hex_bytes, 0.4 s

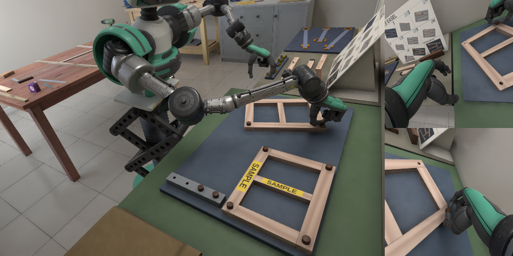R 362 483 642, 0 100 0, 95 0 32, 4, tips 17 33 106, 19 59 109, 7 45 63, -10 43 56, -21 41 51. L 242 427 972, -3 98 -18, -98 1 21, 64, tips 15 -7 124, 24 -86 125, 7 -86 125, -10 -41 66, -21 -39 60. Base. Camera 519, -8 56 82, 99 13 0

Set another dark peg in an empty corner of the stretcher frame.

7F97B1750800800800E5A7FA7998177E8870811800800800800800800800800800800800800800800800559800800800800800800800800800800800800800800800800800800
